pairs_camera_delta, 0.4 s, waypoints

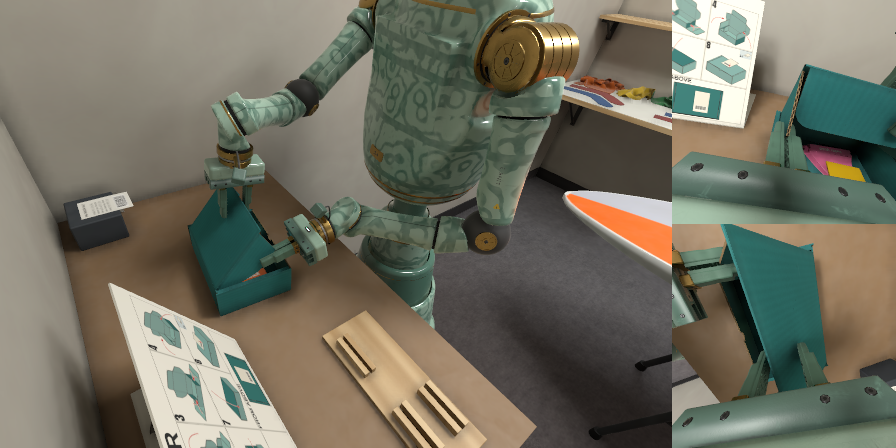R -224 -32 773, -17 79 58, -85 18 -50, 38. L -149 74 736, -85 43 -29, -51 -58 63, 2. Base. Camera 1422, 8 -78 -62

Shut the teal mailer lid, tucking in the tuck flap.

R: position x=+0 y=+0 z=+0 rotation rx=-0.1 ry=+0.0 rz=+0.1 grip=-1 | L: position x=+30 y=-11 z=+10 rotation rx=+0.2 ry=+0.0 rz=+0.7 grip=+20 | base forward=+0 left=+0 turn_left=+0.0
